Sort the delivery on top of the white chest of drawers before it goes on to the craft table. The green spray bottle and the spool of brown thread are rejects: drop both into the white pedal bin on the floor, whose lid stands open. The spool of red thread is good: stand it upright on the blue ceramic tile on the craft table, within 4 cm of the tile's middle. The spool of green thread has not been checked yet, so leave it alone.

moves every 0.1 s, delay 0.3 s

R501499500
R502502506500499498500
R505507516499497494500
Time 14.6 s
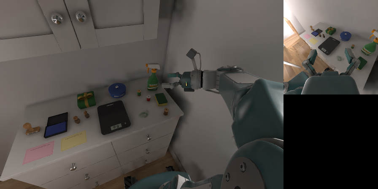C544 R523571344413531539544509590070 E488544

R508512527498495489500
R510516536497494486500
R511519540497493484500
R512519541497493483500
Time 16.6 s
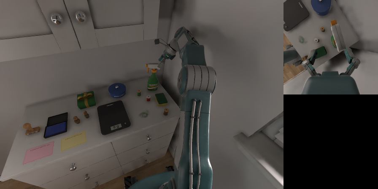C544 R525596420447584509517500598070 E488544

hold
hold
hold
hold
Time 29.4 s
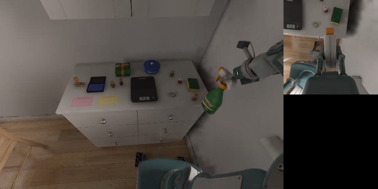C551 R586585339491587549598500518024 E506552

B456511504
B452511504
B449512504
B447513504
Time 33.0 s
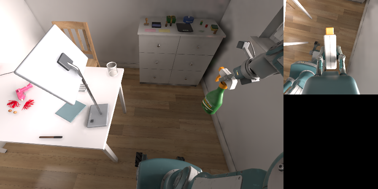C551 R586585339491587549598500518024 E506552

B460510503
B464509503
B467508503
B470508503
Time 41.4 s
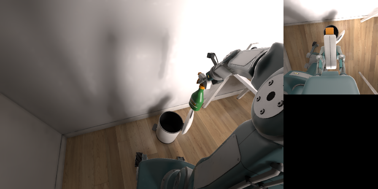C551 R580613363491590542598499522024 E506552

R494543525498499499500
R494545523498499499500
R495545522498499500500
R496547520498499500500
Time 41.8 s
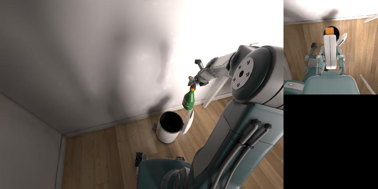C551 R577633376491592538597500523024 E506552

R496548518
R496549515499500500500
R497549513498499500500
R498550511
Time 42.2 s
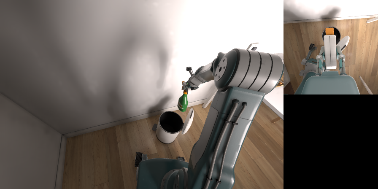C551 R574654386491593535597500525024 E506552

R499550508
R499550506499500499500
R499551505
R500551502
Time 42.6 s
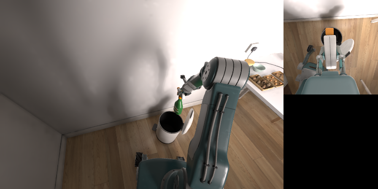C551 R573677392491594534597500526024 E506552

R501552500
R501552499
R501551499
R501551498
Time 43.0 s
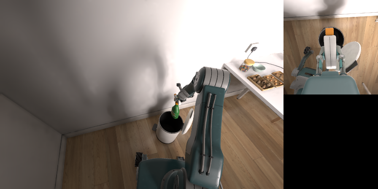C551 R572701394492594533597500526024 E506552

R501551499
R501552498
R501551499
R501552499
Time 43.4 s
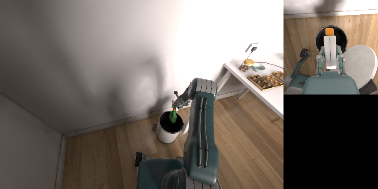C551 R573725394492594533597500526024 E506552

R501551499
R501551498
R501549499
R501540499
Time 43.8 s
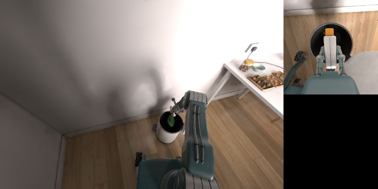C551 R572749394492594533597500526024 E506552

R501530500500500500538
R501514500
hold
hold
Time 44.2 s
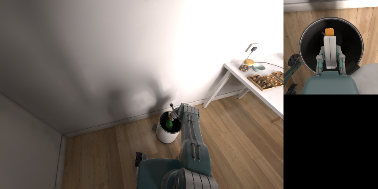C551 R572770394491594533597500526024 E506552

hold
hold
hold
hold
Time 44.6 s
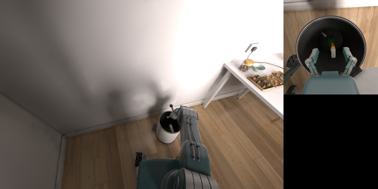C551 R573772394491594533597500526062 E506552

R500486499
R500471499
R500456500
R500449498
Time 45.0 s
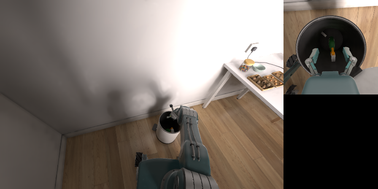C551 R573772394491594532597500526062 E506552

R500445499
R500446498500500501500
R500446497
R500445496
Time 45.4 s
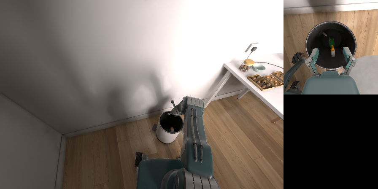C551 R573753394492594533597499526062 E506552

R500446495500500500500
R501447493
R502446491501500500500
R503446489
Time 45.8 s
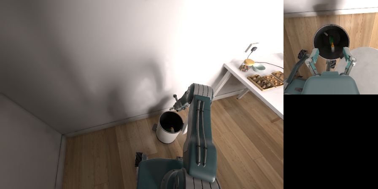C551 R573730393491594533597500526062 E506552

R503447486501501501500
R503449484501501501500
R504449482
R505450480501500501500
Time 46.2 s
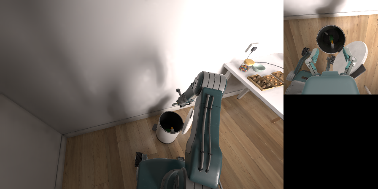C551 R574707390492593535597499525062 E506552

R506452478502501501500
R506451477502501501500
R506452475502501501500
R506454473502501500500
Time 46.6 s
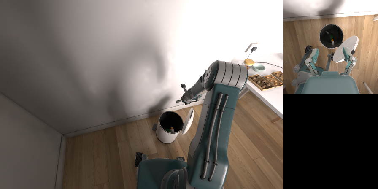C551 R576686382491592537597500524062 E506552

R507456470502501500500
R508457469502501501500
R509458468503501501500
R508458467503501501500
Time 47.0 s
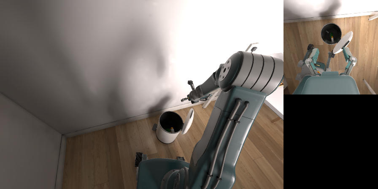C551 R578665371491591540597500522062 E506552

R508460467503501501500
R509460467502501501500
R509459467502501501500
R508461469503501500500
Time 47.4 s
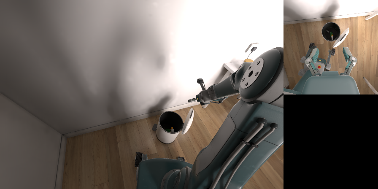C551 R582647357491589545598500521062 E506552

R507467474502501500500
R505477481501501501500
R503487490
hold
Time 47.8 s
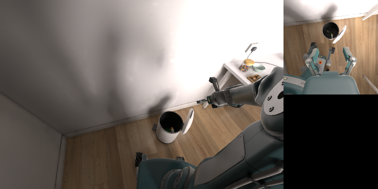C551 R586631344491587549598500519062 E506552

hold
R501499499
B500499500
B499496498
B497491494
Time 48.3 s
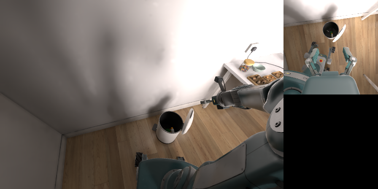C551 R586626340490586549598501518062 E506552

B495485490
B493479485
B491473481
B488468477
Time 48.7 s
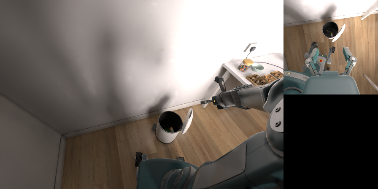C551 R587626340491587549598500518062 E506552

B486463473
B485458470
B483453467
B481449463
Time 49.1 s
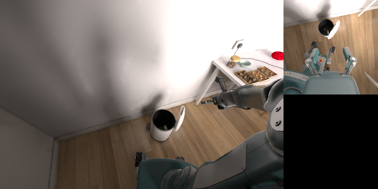C551 R588626340490587549598500518062 E506552

B479446460
B478442458
B477439456
B476436454
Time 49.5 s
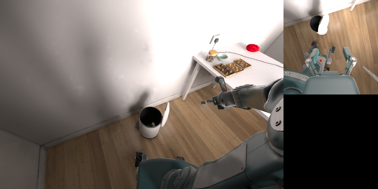C551 R588626340490586549598500518062 E506552

B475435453
B474433451
B474432450
B474432450
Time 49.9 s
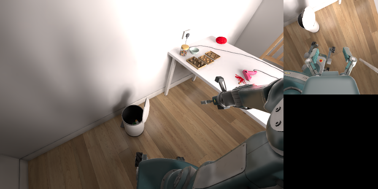C551 R587626340490586549598501518062 E506552

B474433451
B474433451
B475434452
B476436453
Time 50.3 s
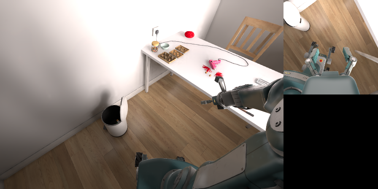C551 R587626340490586549598501518062 E506552

B476437454
B477440456
B479444460
B480447462
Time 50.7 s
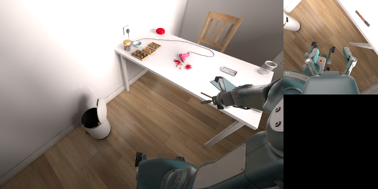C551 R587626340490586549598501518062 E506552

B482451464
B484455467
B486461472
B488466476
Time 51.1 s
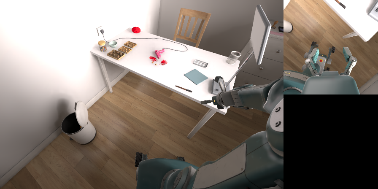C551 R586627340490586549598501519062 E506552

B489471479
B492477483
B494483487
B496488492
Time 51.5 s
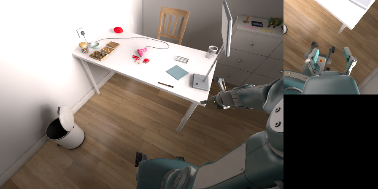C551 R586627340490586549598501518062 E506552

B498494496
B501496497
B505491493
R500499500 B510481487
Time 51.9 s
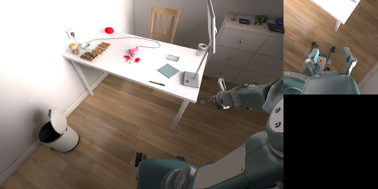C551 R586627340490586549598501518062 E506552

B514470481
B518461475
B521455470
B523449465
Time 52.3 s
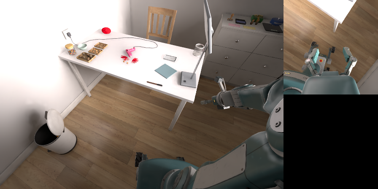C551 R587626340491587549598500518062 E506552

B525445462
B526442459
B528440457
B528439457
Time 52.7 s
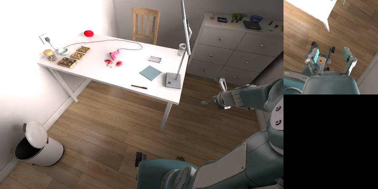C551 R588626340490586549598500518062 E506552

B528439457
B526442459
B525445461
B523449465
